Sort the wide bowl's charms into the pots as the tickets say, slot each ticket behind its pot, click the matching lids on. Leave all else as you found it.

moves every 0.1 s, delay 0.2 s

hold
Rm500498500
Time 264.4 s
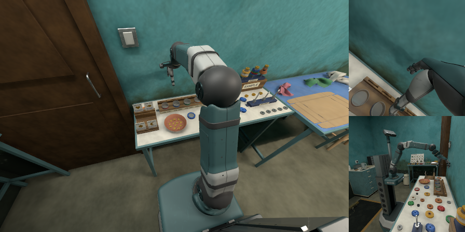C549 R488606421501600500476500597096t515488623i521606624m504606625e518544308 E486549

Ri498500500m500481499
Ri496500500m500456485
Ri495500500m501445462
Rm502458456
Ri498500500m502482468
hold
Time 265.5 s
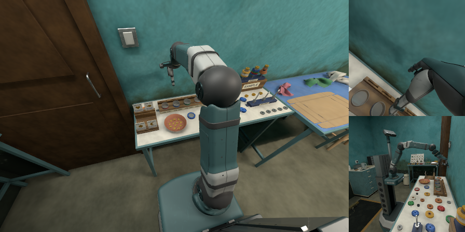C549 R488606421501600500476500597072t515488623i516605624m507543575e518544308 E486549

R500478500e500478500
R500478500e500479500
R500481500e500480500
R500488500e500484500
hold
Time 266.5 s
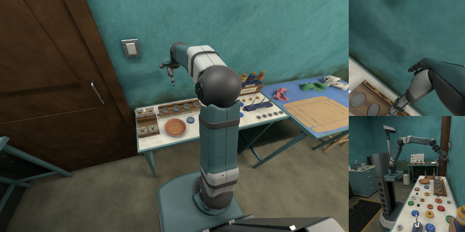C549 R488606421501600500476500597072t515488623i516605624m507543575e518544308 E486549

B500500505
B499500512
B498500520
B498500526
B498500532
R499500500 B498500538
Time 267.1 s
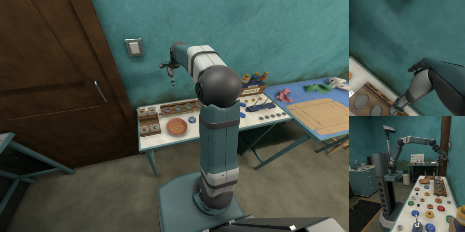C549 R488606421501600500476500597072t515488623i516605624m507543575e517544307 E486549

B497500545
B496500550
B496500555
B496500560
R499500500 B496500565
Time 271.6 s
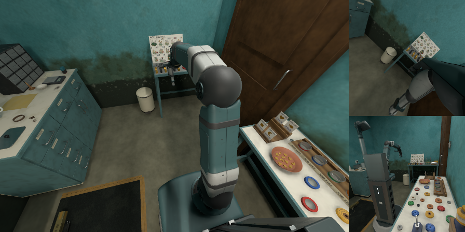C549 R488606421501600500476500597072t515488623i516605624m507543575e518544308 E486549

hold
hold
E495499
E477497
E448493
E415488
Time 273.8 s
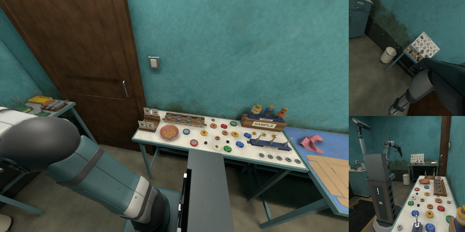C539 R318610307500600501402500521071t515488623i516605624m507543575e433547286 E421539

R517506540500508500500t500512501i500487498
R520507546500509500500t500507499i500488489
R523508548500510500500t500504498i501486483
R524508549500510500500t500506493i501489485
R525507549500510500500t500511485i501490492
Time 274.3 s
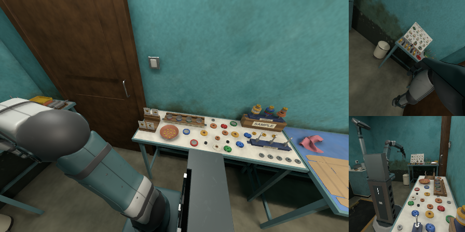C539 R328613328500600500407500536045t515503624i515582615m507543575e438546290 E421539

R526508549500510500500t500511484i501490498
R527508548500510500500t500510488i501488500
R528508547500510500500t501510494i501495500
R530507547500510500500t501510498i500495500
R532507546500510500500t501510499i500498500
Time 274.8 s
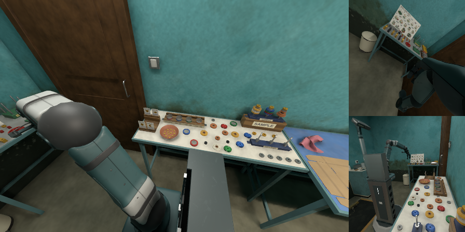C539 R342618353500600500415500553021t516519607i517566608m507543575e441546295 E421539

R533508544500510500500t500500499i501496498m500500498
R535508542501510500500t500499500i500499500m499500499
R537508540501510499500t501501500
R540507538500510499500m500500501
R542507536500510500500t501504500
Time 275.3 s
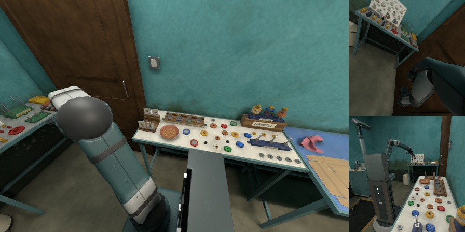C539 R360622376500600500427500568014t517525606i518564607m506543574e446545301 E421539

R544507534501510500500t500504498i501496498m500500499
R545508532500510500500t500502500i500501500m500501500
R546508530500510500500i500501500
R547508528500510500500m500500501
R549507526500510500500
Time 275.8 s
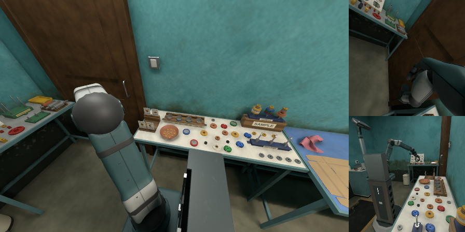C539 R383626393500600500442500581009t518530606i518564607m506544574e452545304 E421539

R550507525500510499500
R550507523500510500500
R551508520500511500500
R553508518500511500500
R553508516500510499500
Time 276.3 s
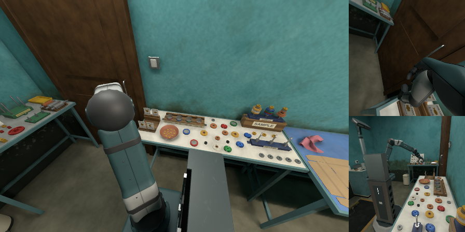C539 R409630405500600500459500591009t518530606i518564607m506543575e458544306 E421539

R554508513500510499500
R555508510500511500500
R555507507501511500500
R555507504501511500500
R555508501500511499500
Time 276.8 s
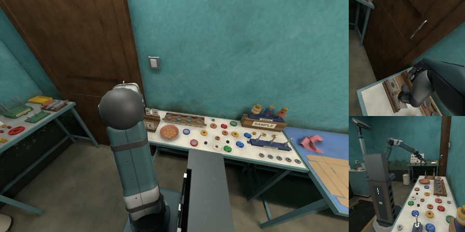C539 R437635411500600500479500598009t518530606i518564607m506543575e464544306 E421539

R555508499500511499500
R555508496500511499500
R555509494500511499500
R553514493500511500500
R550520493500510500500
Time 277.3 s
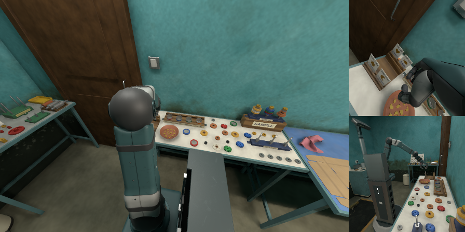C539 R466639410500600500499500600009t518530606i518564607m506543575e471543304 E421539

R545529494500509499500
R538536495500508499500
R526541496500505500500
R516541497500503500500
R508536498
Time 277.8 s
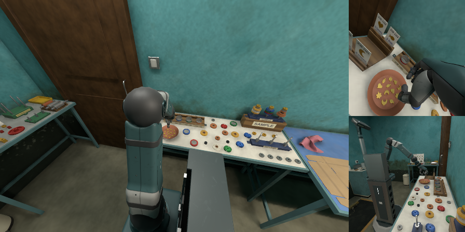C539 R486656407500600500515500599009t518530606i518564607m506543575e476546311 E421539

R504527500
R501514500
R500504499
R500500499500500500500
hold
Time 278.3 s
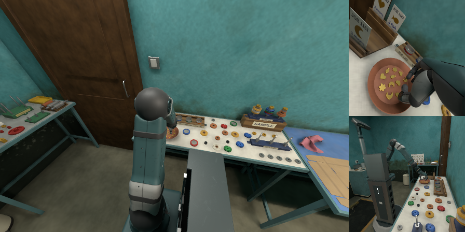C539 R488668406500600500516500599009t518530606i518564607m506543575e478550319 E421539

R500501501
R499508504
R498516507500499500500
R498519506
R499516503
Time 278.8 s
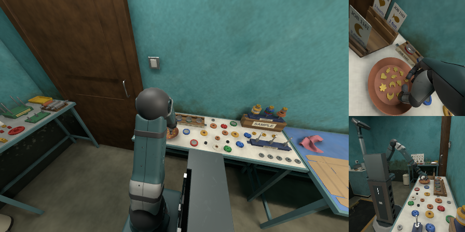C539 R488672408500600500516500599009t518530606i518564607m506543575e478552322 E421539

R500511500
R500507500
R500504500
R500503500
hold
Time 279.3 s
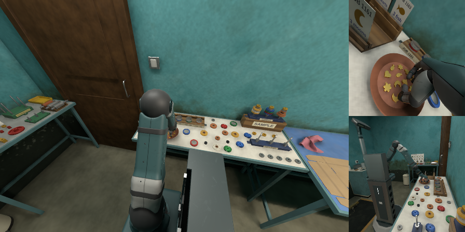C539 R488677408500600500515500599009t518530606i518564607m506543575e479554327 E421539

R500501500
hold
hold
R500499500t500505500i500496500
R500498500
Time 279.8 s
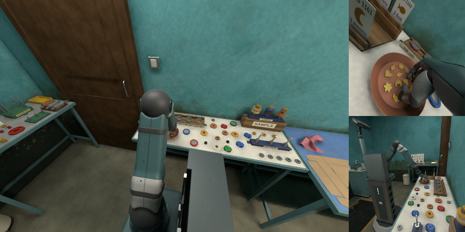C539 R488678408500600500515500599009t517530606i518564607m506543575e479555327 E421539

Ri500496500
Ri500495500
R500499500t500498499i500499499m500500499
Rt501501498i501497498m500500497
R500499500
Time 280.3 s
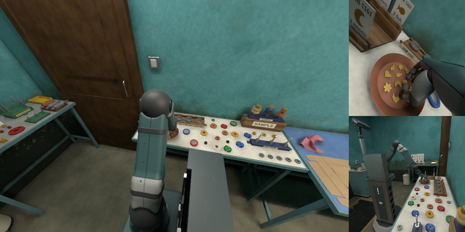C539 R488677408500600500515500599004t517533607i518560608m506543574e479554326 E421539

Rt500503499i500497499m500500497
Rm500500497
Rm500500497
Rt500502500i500498500m500500497
Rt500501500
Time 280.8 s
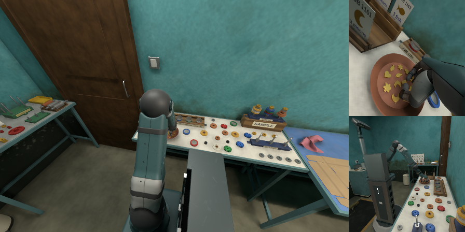C539 R488677408500600500515500599003t518533606i518559607m506543569e479554326 E421539

R500499499
R500497499t500502499
R500493500i500498499
R500485500
R501477502
R505470510
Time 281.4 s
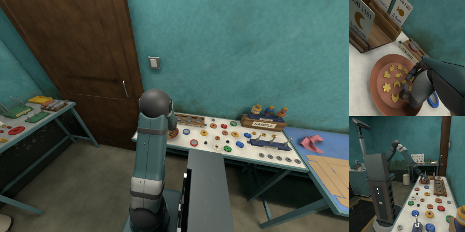C539 R488674408500600500515500599003t517533606i518559608m506543567e478553324 E421539

R510468521500501500500
R515477534500502500500
R519490543500503500500
R522498547500503500500
R522500546
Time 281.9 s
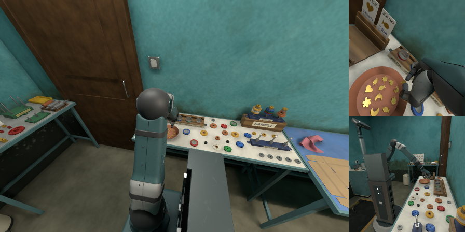C539 R493661420500600500518500598003t517533606i518559608m506543567e480554325 E421539

R519502541501502500500
R516506534501502500500t501503499i501497499
R512510523
R507512512
R503508505t500502499
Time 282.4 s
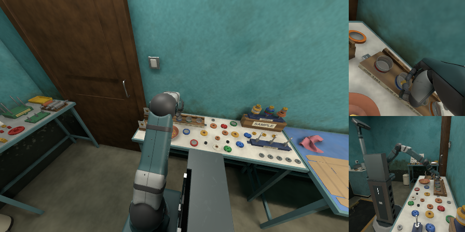C539 R503662441500600499521501598003t518533606i518559608m506543567e484566339 E421539

hold
hold
hold
Rt500501499i500499499
Rt501500500i500499500
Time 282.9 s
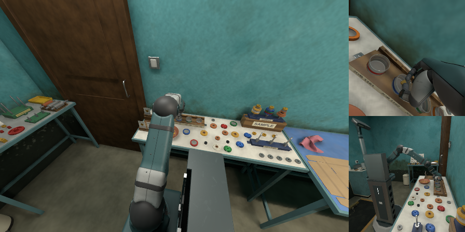C539 R504665443500600500522500598003t518533606i519559608m506543567e485568340 E421539

Rt500497501i500502500
Rt500495501i500505500
Rt499495500i499507500m500500502
Rm500500504
Rm500500505
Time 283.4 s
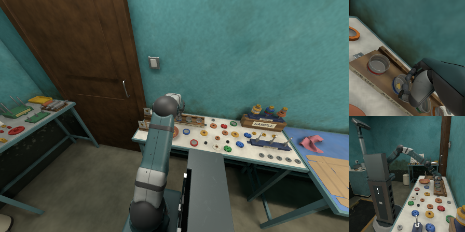C539 R504665443500600500522500598008t518530607i519562608m506543567e485568340 E421539

Rm500500504
Rm500500503
hold
R498497497
R495491491
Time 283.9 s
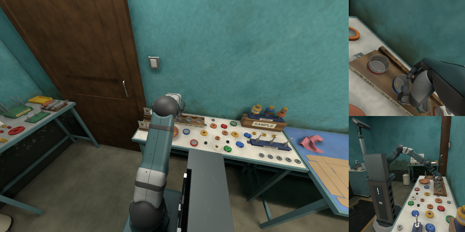C539 R504665443500600500522500598012t517528607i518566608m506543574e485568340 E421539

R490490481499499500500
R484494470499498500500
R479498463499498500500
R477500460498497500500
R478504461498497500500
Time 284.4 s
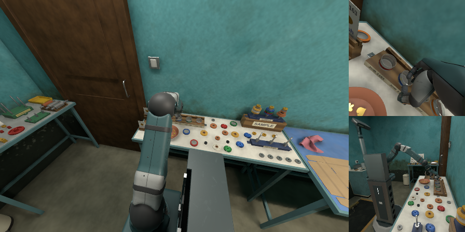C539 R497662431500600499519501598012t517528607i518566608m506543574e482559331 E421539

R480509465498498501500
R485514474498498501500
R491518485
R495516493
R498508498
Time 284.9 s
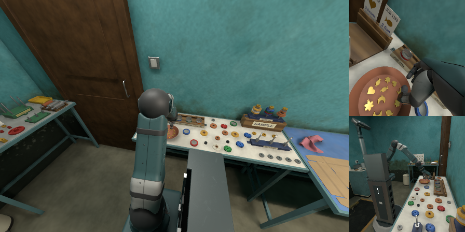C539 R488668415500600497515503599012t517528607i518566608m506543574e478553325 E421539

hold
hold
hold
R498502499499503502500
R497503497498505504500
R496505496498507505500
